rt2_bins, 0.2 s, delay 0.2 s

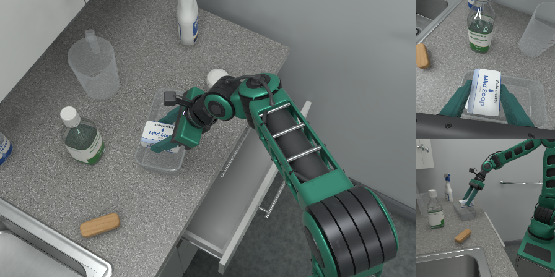R 741 212 1021, 25 50 -83, 89 -46 -1, 61. Camera 220 240 2054, 42 -12 -90, -27 -96 0

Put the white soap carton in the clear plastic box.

0 128 128 128 128 128 128 140
